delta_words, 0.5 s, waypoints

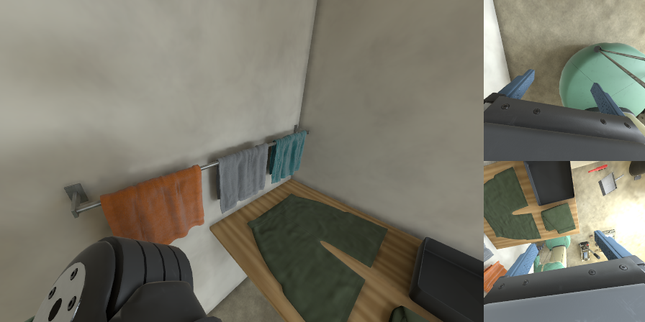R 667 -41 92, 0 100 0, 66 0 -75, 110. L -75 999 168, 12 99 9, 48 2 -87, 110. Base. Head 49 26. Camera 1445, 0 43 90, 100 0 0

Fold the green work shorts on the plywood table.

R left 1 up 48 away 1 tipaway 0 L left 1 up 48 B500500500
